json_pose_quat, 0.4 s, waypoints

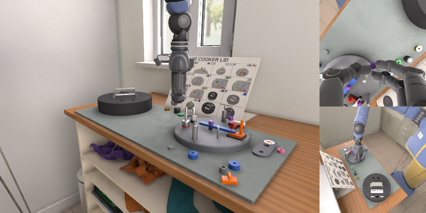R 731 -113 101, 1 3 -100, 54 84 3, 3, tips 0 -15 158, 15 15 160, -15 5 159. Base. Camera 362 -701 278, 43 86 -27, 89 -45 -1
{"arm": {"position": [0.731, -0.113, 0.101], "rotation": [0.001, 0.280, 0.960, 0.015], "gripper": 0.003, "thumb": [0.000, -0.015, 0.158], "index": [0.015, 0.015, 0.160], "middle": [-0.015, 0.005, 0.159]}, "base": [0.000, 0.000, 0.000]}

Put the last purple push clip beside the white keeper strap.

{"arm": {"position": [0.827, -0.225, 0.110], "rotation": [0.004, 0.281, 0.960, 0.013], "gripper": 0.000, "thumb": [0.000, -0.012, 0.156], "index": [0.015, 0.011, 0.158]}}
